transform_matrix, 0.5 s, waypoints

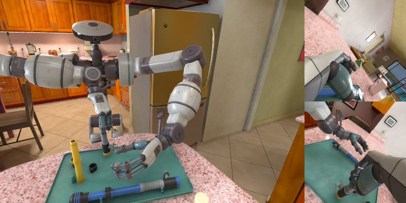R 515 72 175, 2 0 -100, 96 28 2, 2, tips 26 45 152, 35 57 151, 6 77 156. L 723 133 167, -10 -97 -20, -99 10 1, 63, tips 22 -16 153, 30 -99 154, 6 -100 154. Camera 1204 165 585, -91 17 -38, 17 98 2
right matrix: -0.278 0.960 0.023 0.515 0.961 0.278 0.000 0.072 -0.006 0.022 -1.000 0.175; gripper: 0.002; thumb: 0.026 0.045 0.152; index: 0.035 0.057 0.151; middle: 0.006 0.077 0.156
left matrix: -0.013 -0.995 -0.100 0.723 -0.200 0.101 -0.975 0.133 0.980 0.007 -0.201 0.167; gripper: 0.063; thumb: 0.022 -0.016 0.153; index: 0.030 -0.099 0.154; middle: 0.006 -0.100 0.154

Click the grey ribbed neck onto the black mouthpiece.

right matrix: -0.277 0.960 0.050 0.511 0.960 0.278 -0.013 0.074 -0.027 0.044 -0.999 0.165; gripper: 0.000; thumb: 0.026 0.076 0.139; index: 0.029 0.046 0.145; middle: 0.006 0.056 0.147
left matrix: -0.013 -0.995 -0.100 0.724 -0.200 0.101 -0.975 0.134 0.980 0.007 -0.201 0.166; gripper: 0.064; thumb: 0.022 -0.015 0.153; index: 0.030 -0.100 0.154
